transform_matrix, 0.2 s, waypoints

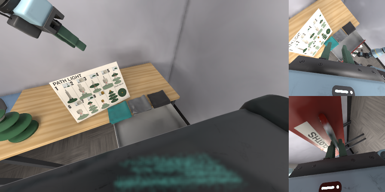R 209 -168 703, 72 64 -27, -32 -3 -95, 12. L 456 84 1318, 39 -41 -83, -73 -68 0, 35. Base. Head -17 49. Camera 98 -22 1433, 63 -19 -75, -29 -96 0
right matrix: 0.613 -0.324 0.721 0.209 -0.769 -0.034 0.639 -0.168 -0.182 -0.946 -0.269 0.703; gripper: 0.012
left matrix: 0.561 -0.731 0.388 0.456 -0.606 -0.682 -0.410 0.084 0.564 -0.005 -0.826 1.318; gripper: 0.035
base: 0.000 0.000 0.000
head: -0.299 0.849

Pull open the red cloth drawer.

right matrix: 0.616 -0.330 0.715 0.193 -0.768 -0.045 0.639 -0.174 -0.179 -0.943 -0.282 0.702; gripper: 0.000
left matrix: 0.560 -0.731 0.390 0.454 -0.606 -0.682 -0.409 0.083 0.565 -0.007 -0.825 1.319
head: -0.297 0.847
